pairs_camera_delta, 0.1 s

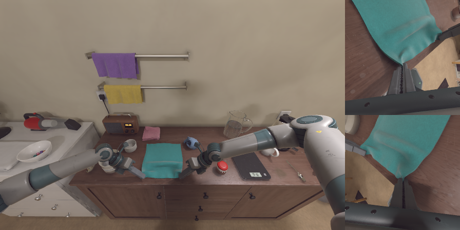R 52 352 663, -58 68 45, 76 27 58, 3. L -174 352 662, 58 68 45, 77 -27 -58, 3. Base. Head 0 35. Camera 803, 0 -82 -58

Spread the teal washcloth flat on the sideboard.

R: position x=+0 y=+2 z=-3 grip=+1 | L: position x=+0 y=+1 z=-2 grip=+1 | base forward=+0 left=+0 turn_left=+0.0 | head pan=-0.1 tilt=+0.0
